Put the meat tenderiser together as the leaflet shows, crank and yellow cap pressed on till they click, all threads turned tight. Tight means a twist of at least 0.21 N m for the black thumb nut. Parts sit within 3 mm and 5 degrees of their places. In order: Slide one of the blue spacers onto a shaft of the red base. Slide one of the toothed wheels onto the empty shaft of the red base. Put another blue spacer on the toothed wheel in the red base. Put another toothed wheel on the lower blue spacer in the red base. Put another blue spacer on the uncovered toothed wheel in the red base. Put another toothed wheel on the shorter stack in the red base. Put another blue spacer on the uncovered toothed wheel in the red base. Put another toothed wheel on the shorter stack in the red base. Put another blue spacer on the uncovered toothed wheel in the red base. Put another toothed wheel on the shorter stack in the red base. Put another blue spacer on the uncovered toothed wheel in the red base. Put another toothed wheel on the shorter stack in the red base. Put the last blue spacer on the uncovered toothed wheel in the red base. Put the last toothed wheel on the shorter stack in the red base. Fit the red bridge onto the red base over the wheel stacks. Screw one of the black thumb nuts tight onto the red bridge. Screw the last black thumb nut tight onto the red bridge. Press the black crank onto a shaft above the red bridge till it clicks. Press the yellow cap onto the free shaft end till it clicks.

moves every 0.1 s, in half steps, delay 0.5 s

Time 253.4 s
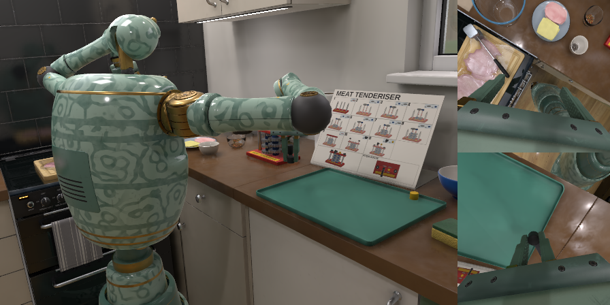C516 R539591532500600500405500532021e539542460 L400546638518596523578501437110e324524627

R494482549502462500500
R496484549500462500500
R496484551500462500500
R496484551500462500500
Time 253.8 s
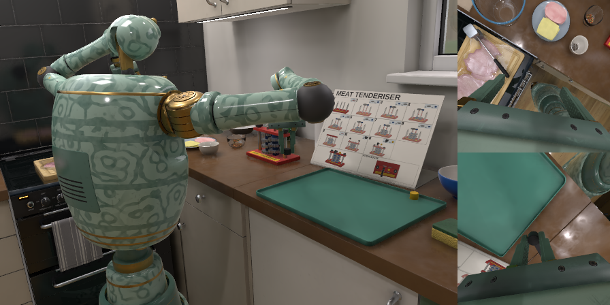C516 R538587543500600500400500504021e544538472 L400547638518596523578501437110e325524627

R494482551502462500500
R494482549502462500500
R496484549502460500500
R496484551500460500500
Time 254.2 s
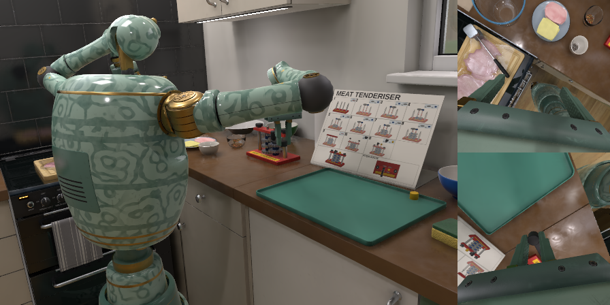C516 R537584554500600500403500475021e546534483 L400546638518596523578501437110e325524627

R494486553500462500500
R494488553500462500500
R496492551502462500500
R496494551502462500500
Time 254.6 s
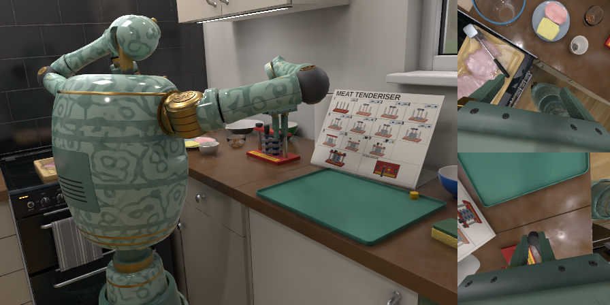C516 R536580565500600501414500448021e546530494 L400547638518596523578501437110e325524627

R494496551502462500500
R494496553500462500500
R494498553500462500500
R494498553502462500500
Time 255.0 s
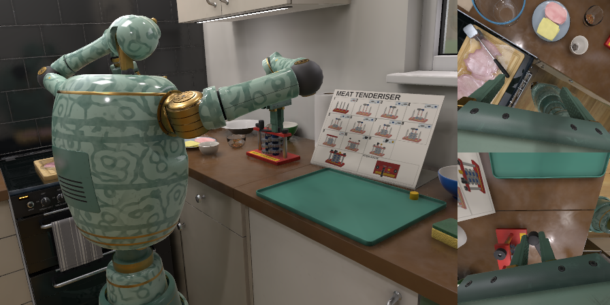C516 R535577577500600500433500426021e545527506 L400547638518596523578501437110e325524627

R496498551502462500500
R496496551500462500500
R494496553500460500500
R494496553502460500500
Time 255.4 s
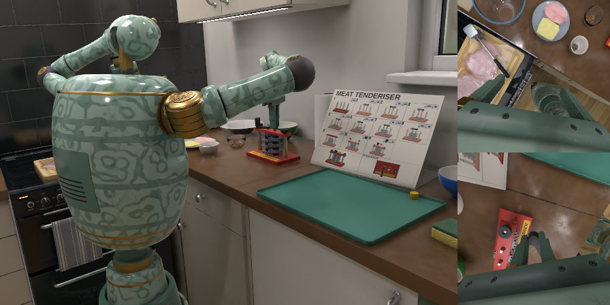C516 R534576588499600500457500410021e542525517 L400547638518596523578501437110e325524627

R494498553502462500500
R496498553502462500500
R494498553502462498500
R493504547500466498500
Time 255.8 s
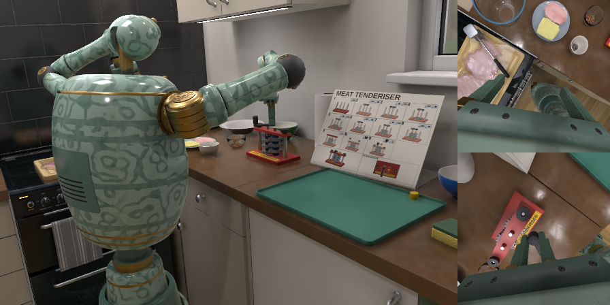C516 R533576600499600500485500401021e537524528 L400546638518596523578501437110e325524627

R495514539500472500500
R499516526502482500500
R501508510502492500500
hold
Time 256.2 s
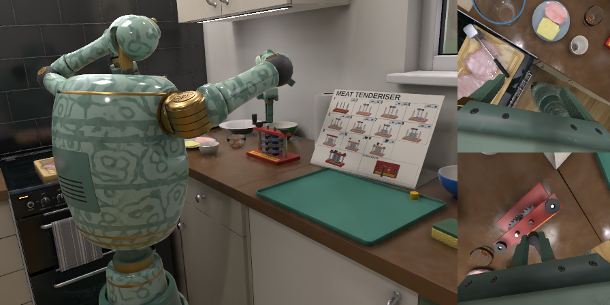C516 R532575611499600501514501401021e530524539 L400546638518596523578501437110e325524627

hold
hold
R500504498
R500510498500502500500
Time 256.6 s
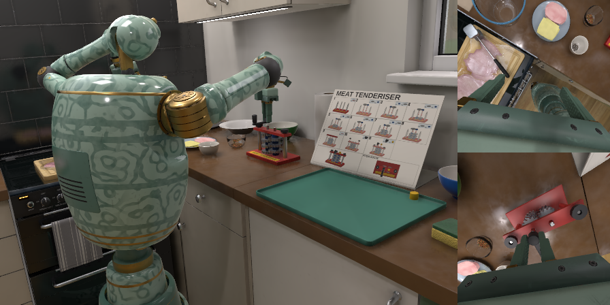C516 R531578620499600501534501406021e524526548 L400547638518596523578501437110e325524627

R498514498
R498516498
R500518498
R500520498
